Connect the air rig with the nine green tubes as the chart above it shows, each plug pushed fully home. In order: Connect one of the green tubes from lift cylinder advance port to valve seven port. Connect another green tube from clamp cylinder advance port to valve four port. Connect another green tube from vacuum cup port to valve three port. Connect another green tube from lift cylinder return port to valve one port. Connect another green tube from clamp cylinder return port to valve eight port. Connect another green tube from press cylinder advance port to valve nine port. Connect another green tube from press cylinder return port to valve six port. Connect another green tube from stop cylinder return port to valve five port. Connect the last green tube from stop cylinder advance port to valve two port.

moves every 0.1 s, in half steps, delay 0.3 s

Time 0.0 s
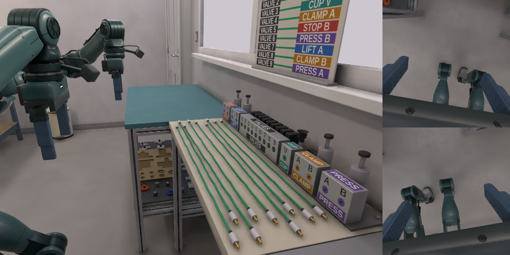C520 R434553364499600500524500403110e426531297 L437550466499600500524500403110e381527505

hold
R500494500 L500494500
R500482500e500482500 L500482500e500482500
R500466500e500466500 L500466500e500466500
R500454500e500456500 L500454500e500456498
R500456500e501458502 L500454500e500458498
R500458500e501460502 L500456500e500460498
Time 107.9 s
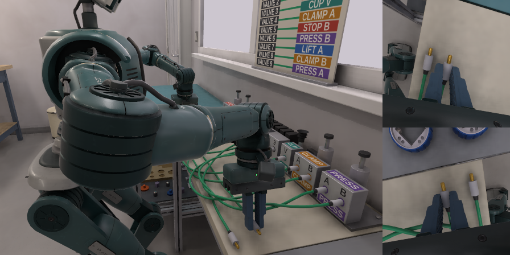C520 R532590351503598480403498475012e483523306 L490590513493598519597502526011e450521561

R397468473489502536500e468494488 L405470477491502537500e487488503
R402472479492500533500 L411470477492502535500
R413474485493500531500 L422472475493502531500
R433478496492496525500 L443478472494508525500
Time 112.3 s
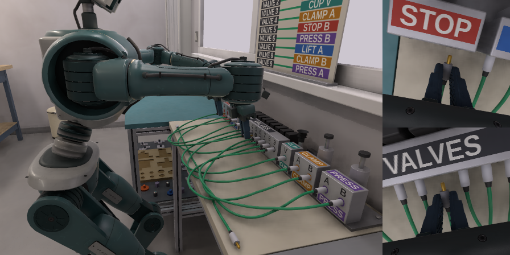C520 R550586458520598504524499403012e528523382 L534586527520598505523501403011e456521559

R512500503 L512500503
R512500503 L512500503
R514500503 L514500503
R518500504 L517500506
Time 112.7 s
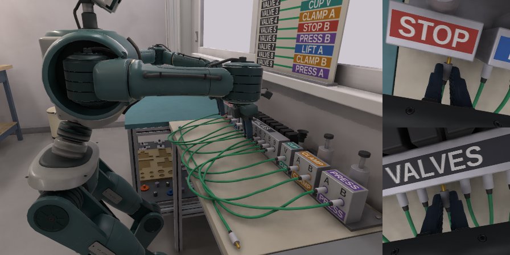C520 R552586458520598504524499403012e528523382 L536587528520598505523500403011e458521558

R521500505 L521500507
R523500506 L523500506
R523500506 L521500505
R519500505503500497500
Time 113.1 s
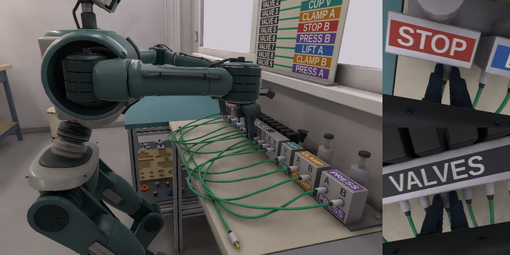C520 R554586459520598504524499403012e528524384 L538586528519598505523500403011e460521557

R508500502 L507500504
R502500500 L504500501
R500500500 L500500500
R498500500 L498500500
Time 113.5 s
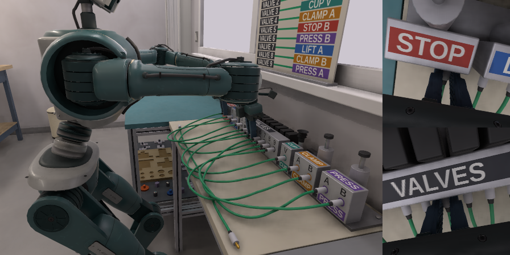C520 R556586459519598504524499403012e528524385 L539586529518598505523501403011e461521556

hold
hold
hold
R499500498500500500510 L498500500500500500510
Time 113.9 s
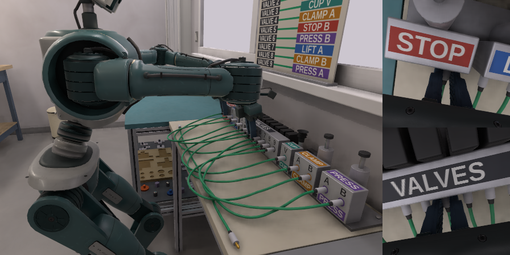C520 R556586459520598505524500403012e528524384 L539586529520598505523501403011e461521557

R498500500500500500508 L498500500500500500508
hold
R500500500
R498498500 L500498502
R494482499 L494482499
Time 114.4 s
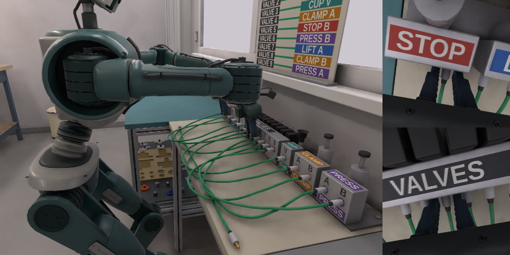C520 R555586459520598505524500403020e528524384 L539586529520598505523500403020e460521557

R487462495500502500500 L488466497500498500500
R476452490500512500500e502486490 L482462496500488500500e488480505
R465450481500522500500e502468484 L477464494500476500500e486478505
R465464457500528500500 L474470496500468500500
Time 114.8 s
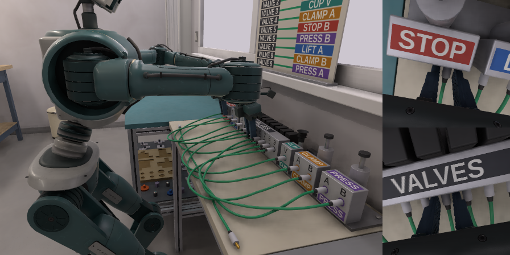C520 R555585459520598505524500403020e528523383 L539585529520598505523501403019e460521557

R470478429500532500500 L470476495500466502500
R474492410500534502500 L467482490500466502500
R477498398500536502500 L462488489500464500500
R478502396500538500500 L454494487498464500500
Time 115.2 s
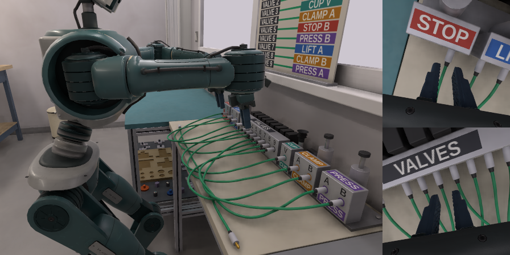C520 R548575454521598502510500400020e528517378 L534577528519598509538500408019e457517558

R478502394500538500500 L452498486498464500500
R478502394500536502500 L454500487500464500500
R477502392500536502500 L456500487500464500500
R476502394500538502500 L456502487500464502500
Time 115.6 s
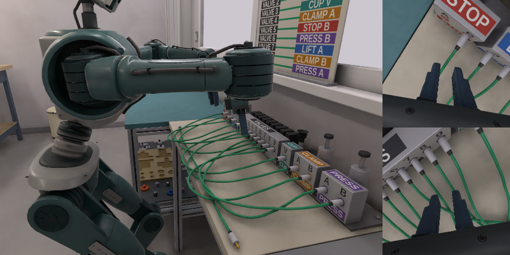C520 R543574433521598497482500402020e526516360 L525574525516598513562500421019e453516560

R476502395498538501500 L454504487500464502500
R478502396498536500500 L456506485500464500500e491494502
R478502394500536500500 L458508486500464500500
R476500394500538502500e430500422 L458508486498464500500
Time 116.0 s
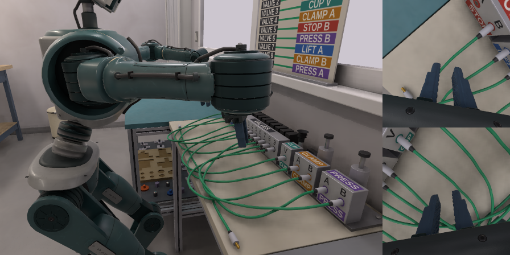C520 R537574409519598492456501410020e519516339 L515574523512598517581500441019e450516561

R475500397500538502500e424498424 L458512488498464501500
R477504398500536500500 L458516488500464502500
R477512398500536500500 L460518486500464500500
R476522402498538501500 L460520486500464500500
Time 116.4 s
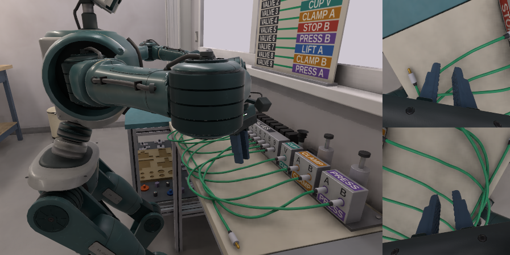C520 R532574386515598486432501427020e505517321 L505575520508598519594499466019e448516562

R479532409498536501500 L460524488500464500500
R482540420500532500500 L462526489500466500500
R484540430500528500500 L464524487500466502500
R487532450500522500500 L469520491500470502500
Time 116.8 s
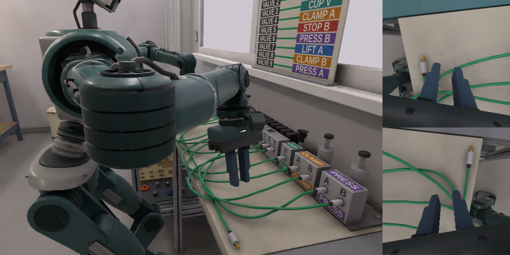C520 R527576364511598483414501449020e485519307 L496579517502598521600500493019e446518562

R493522470498514500500 L477516492500478500500
R497510485498506500500 L487510495498488500500
hold
L500500500500500500500
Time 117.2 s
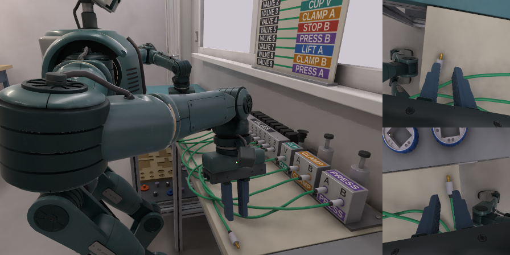C520 R523585349507598481405500468020e472521302 L488584514496598521598500518019e445520563

hold
R500502502 L500502500
R499514506500504500500 L501516496500510500500
R500528510500506500500 L500530492502518500500
R501534506500504500500 L499534494502514500500
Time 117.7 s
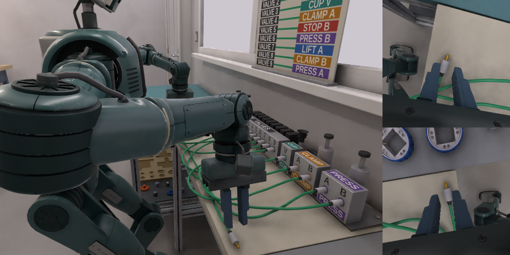C520 R523586347506598480404500471020e471521301 L487586514495598520597500524019e445521563

R500534502 L501532496
R500528502 L500526498
R500522502 L500522500
R500518500 L502518500
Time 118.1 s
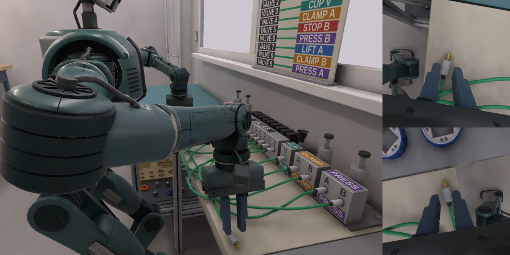C520 R522592348506598480403500474020e473521302 L487592513497598521599500515019e447523562

R500514500 L500514500
hold
R500502500 L500502500
hold
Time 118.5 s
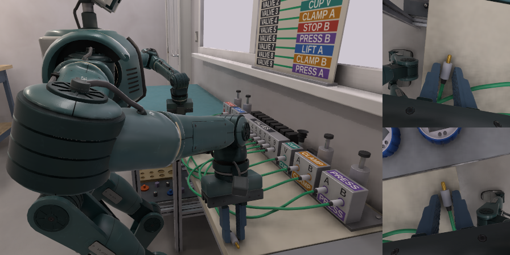C520 R522597348506598480403500474020e475522303 L487597512497598521599500515019e448525562

hold
R500502500500500500480 L500502500500500500480
hold
hold
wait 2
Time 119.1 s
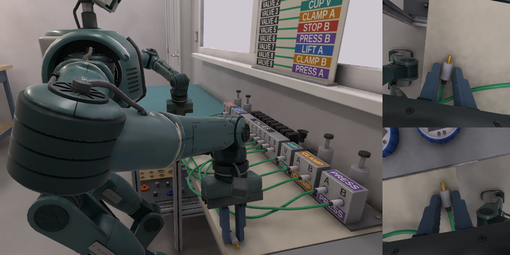C520 R522597348505598480403500474014e475522303 L486597512497598521599500515015e448525562

hold
R502492500 L502492500
R502474500 L502474500
R492454500499500504500 L491454496499500504500e495476505
R474446496497502512500 L473446492497498512500
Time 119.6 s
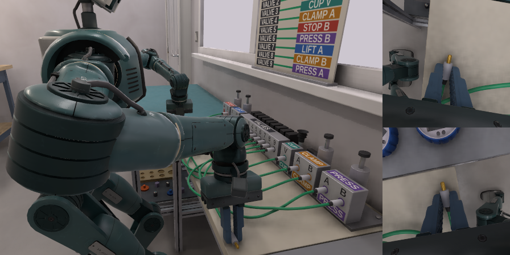C520 R522597348505598480403500474012e475522303 L486597512497598521599500515012e448525562

R459448490495502519500 L454450487497496520500
R442458486493502529500 L434460484495494530500
R430466483490502535500 L422466481494494535500
R426468482489502536500 L418468480493492537500
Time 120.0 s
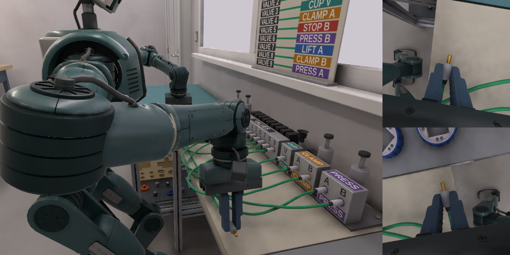C520 R520588348502598479403496474012e472522302 L484588511493598520599504515012e447522562

R431470488490502535500 L423470478494494535500
R439472498491500531500 L437472473495498532500
R455478510492490527500e508498502 L458478469496506526500e535492490
R473486520493478519500e536500511 L481484469497520520500e556486480
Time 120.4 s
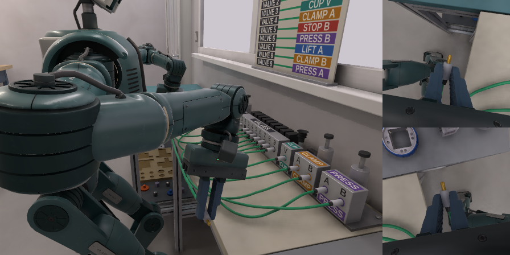C520 R506580345479594474407473476012e470521301 L468580507469594515594528519012e445520563

R486492532497472514500e551500518 L498490473497528514500e562482474
R498494543500470508500e560496525 L510494482496530507500e554478474
R508496560503472503500 L523498497496528499500e533472481
R520500581507474498500 L538500513495526495500e509476496
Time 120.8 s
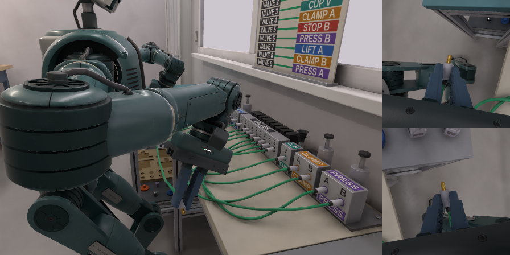C520 R495575347464587466416454471012e475521303 L459575501453587515588546513012e452518560

R529502595512474495500 L547502526492526492500e491488504
R535502603514472495500e595488576 L552502533492530490500
R538502608514468495500e591480583 L555502536493532488500
R538502608514468495500e581470593 L555502536493532488500
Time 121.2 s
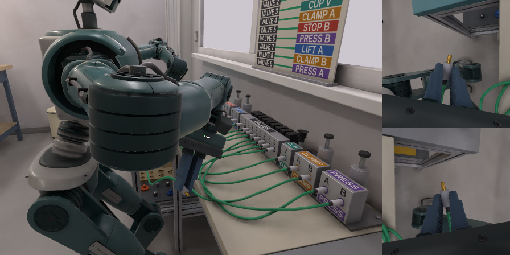C520 R497574360470587460425453453012e492520310 L463574500456587523588547492012e460513557

R537502605514468493500e566468594 L555502538493532488500
R538502606514468493500e555480587 L555502536493532488500
R538502608514468493500e547492587 L555502536493532488500
R538502608514468495500e539498587 L553504535493532488500
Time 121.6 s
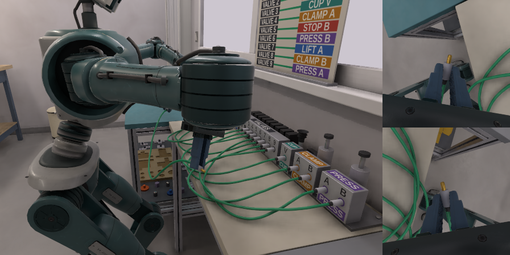C520 R505575383483591462437460433012e512515329 L475575508468591526587539469012e456513558

R538502608514468495500e531498586 L553502535493532488500
R538502608514468493500e524500582 L554502533492532490500
R538502608516468494500e516502578 L556502534492532490500
R538502608514468493500 L556502534493532488500
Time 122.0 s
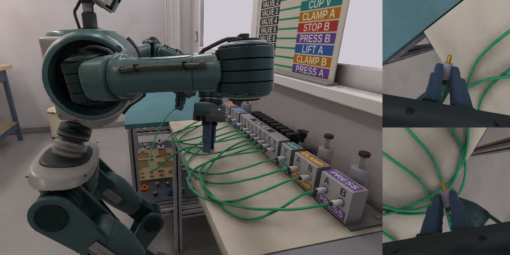C520 R512575403494594468452469418012e523513350 L486575515481595526580530449012e451513560

R538500608514468493500 L554500533491532487500
R538500608514468495500 L552500531491532487500
R539502610514468493500 L554502533493532488500
R539502610514468493500 L554502533492532490500
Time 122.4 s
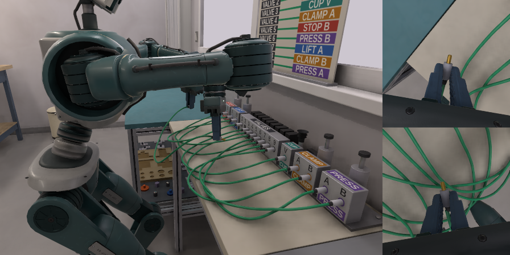C520 R522576430507597478475480405012e527513368 L500576523497597522565519427012e447514562

R538502608514468493500 L554500533493532488500
R538500608514468493500 L554500531493532488500
R538506598514470495500 L553506529494530490500
R540516584512476495500 L549516526494524490500
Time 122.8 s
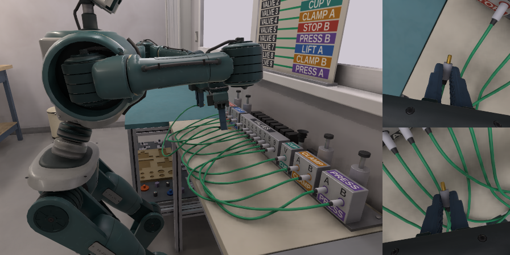C520 R529576454514598490498490401012e527514385 L512576530509598515547509412012e443516563

R539528559507484496500 L545526519496516493500
R538538530 L538536513
R535538510502498499500 L529538507500502500500
R526530504 L521530505e520504494
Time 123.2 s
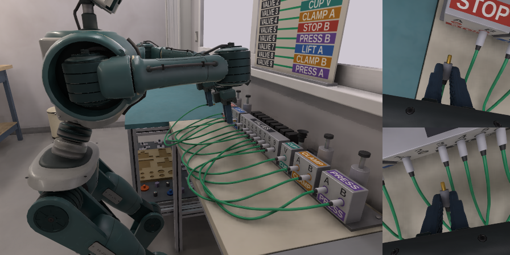C520 R537578476519598503520499402012e524517400 L524578537519598506527501404012e444518563

R512518501 L512516503e514496495
L504506501
R502502499
L500500500
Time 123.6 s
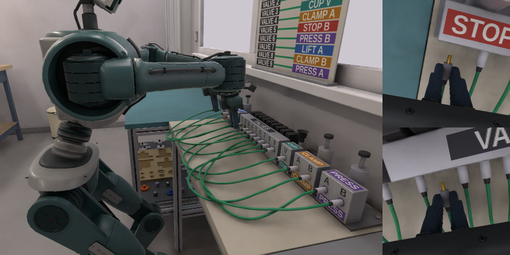C520 R544585480520598505523500403012e523522404 L530586539520598504523500403012e449520562

hold
hold
hold
hold
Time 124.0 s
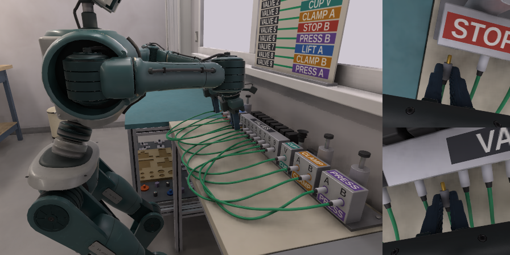C520 R545586480520598505523500403012e523522404 L531587539520598505523500403012e450519561

hold
R506498501 L504500501
R510498502 L510498502
R512500503 L512500501
R512500503 L512500501
R510500502 L512500503
R510500502 L512500503
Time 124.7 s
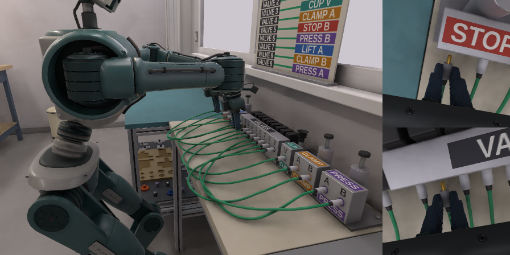C520 R546586481520598505523500403012e523522404 L532586539520598505523500403012e450519561

R514500503 L514500503
R519500505 L518500504
R523500506 L521500505
R523500506 L523502506
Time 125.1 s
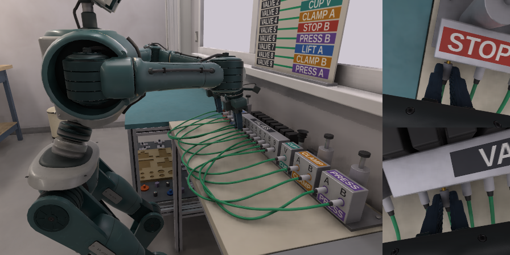C520 R548586481520598505523500403012e522523405 L534586540520598504523500403012e452519560

R523500506 L523502506
L516502504
R510500502 L508502502
R504500501 L504502501
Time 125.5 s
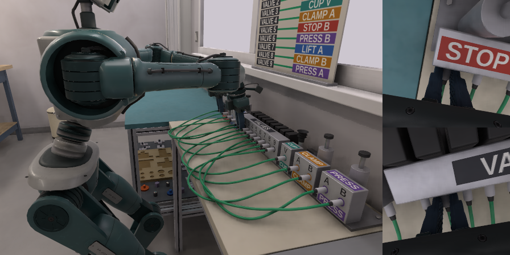C520 R550586482519598504523500403012e521523407 L537586540519598504523500403012e455520559

R502500500 L500502500
R500500500 L498500500
hold
R500500498
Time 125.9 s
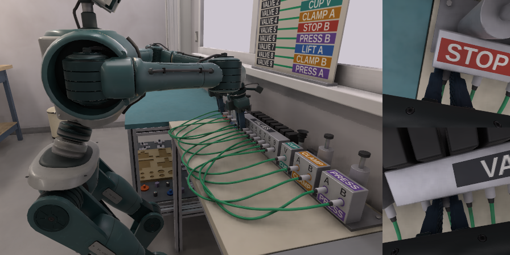C520 R550586482520598505523500403012e522523407 L537586540520598505523500403012e455520559

hold
hold
hold
R498500500500500500510 L498500500500500500510
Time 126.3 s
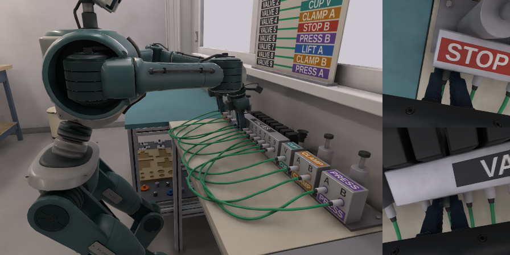C520 R550586482520598505523500403012e522523406 L537586540520598505523500403012e454520560

R498500500500500500508 L498500500500500500508
hold
R500500500
R500498500
R494482499 L498492500
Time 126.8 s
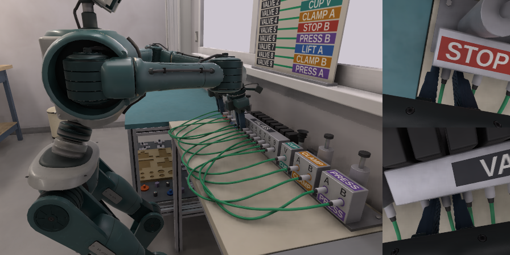C520 R550586482520598505523500403021e522523406 L536586540521598505523500403021e454520560

R488466497 L496484499
R477454492 L492476498
R466448486500500500540 L488472497
R470454464500500500540 L481466495
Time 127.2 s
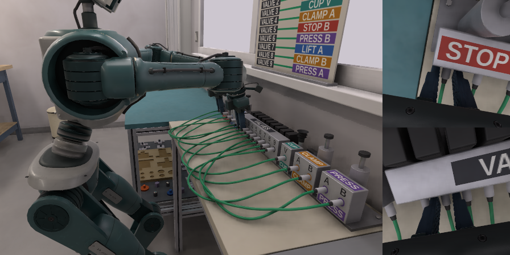C520 R550586482520598505523500403020e522522406 L536586540520598505523500403020e454520560

R475464441500500500540 L475462494500500500540
R483472418500502502540 L467464492500500500540
R487476407500500502540 L462464489500500500540
R490478403498500500540 L457466490500500500540
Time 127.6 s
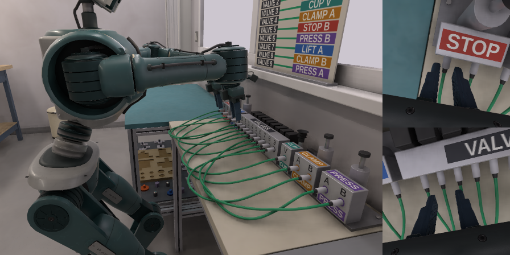C520 R544574478520598505524500403033e524516400 L533580540521598505523500403020e451518561

R491480401498500500540 L453466489500500500540
R491480401500500502540 L451468488500500502540
R491480401500500502532 L453470489500500502540
R491480401 L455470489500500500540
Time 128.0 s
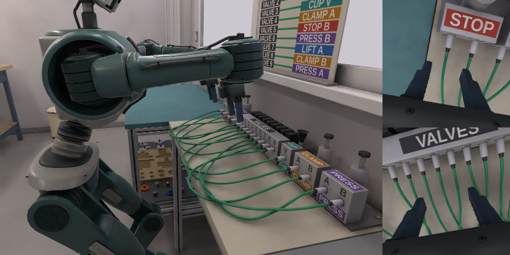C520 R540569458520598505523500403069e528512380 L525571538521598505523500403048e443516563

R491478401 L458472488500500500535
R491478401 L462474489
R490480403 L467478492
R492482414 L473482493
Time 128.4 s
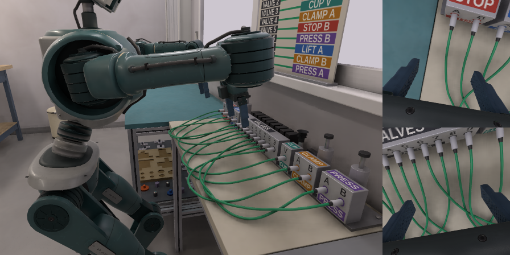C520 R538564437520598505523501403105e525510358 L515564535521598505523500403084e435515565

R492486428 L479486495
R496490448 L484490496
R498492465 L488494497
R498496481
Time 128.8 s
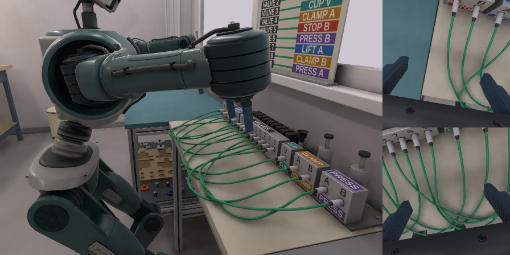C520 R535559416520598506524501403110e517509338 L507559533521598505523500403110e429515565

hold
L500500500
hold
hold
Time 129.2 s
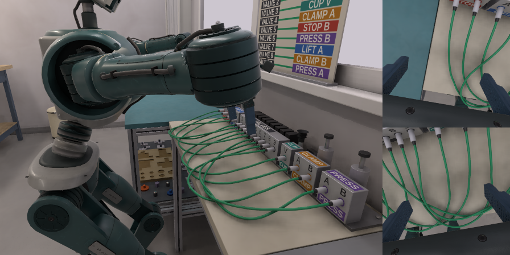C520 R535557407520598505524501403110e512510330 L505558533521598505523500403110e427515565

hold
hold
hold
hold
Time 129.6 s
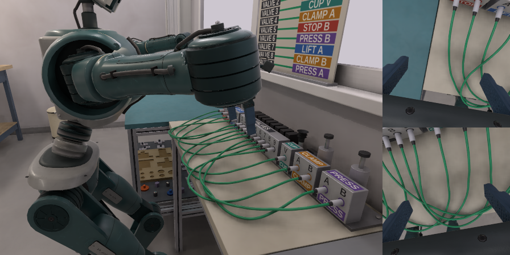C520 R535557407520598505523500403110e512510331 L505558533521598505523500403110e427515565

hold
hold
hold
